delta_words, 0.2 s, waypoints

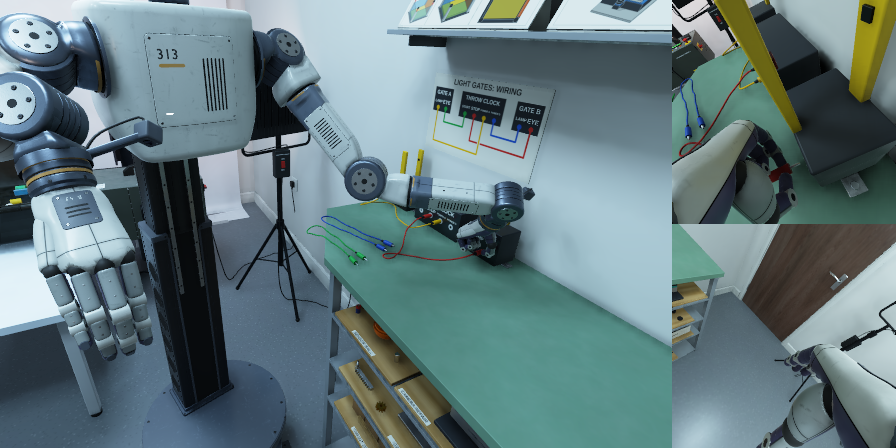R -228 284 338, 0 100 0, 67 0 -75, 96, tips 15 -12 123, 21 106 124, 4 106 125, -13 107 122, -28 104 102. L 414 515 880, 28 96 0, 51 -15 -85, 2, tips 18 -34 106, 18 -57 108, 7 -45 62, -11 -43 56, -22 -42 51. Base. Camera 546, 2 45 90, 100 -5 0

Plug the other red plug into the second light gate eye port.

R right 0 L right 0 tipaway 0 close 2t501497499i501504498m500500500r500500500l500500500 B500500500
